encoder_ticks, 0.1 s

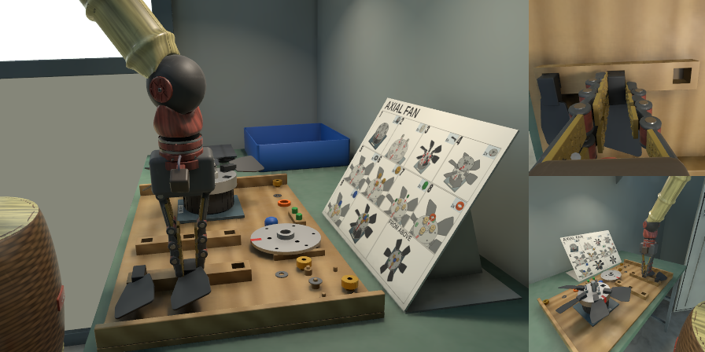R joints 31 6 36 100 6 40 -121, 453 -228 60, 0 8 -100, 100 -7 -1, 19. Torso joints 146. Base. Camera 416 -909 387, 23 93 -28, 97 -24 -3
2399,2112,2457,3191,2118,2508,667,19,146,0,0,2048

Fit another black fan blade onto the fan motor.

2398,2100,2449,3195,2115,2524,672,12,146,0,0,2048
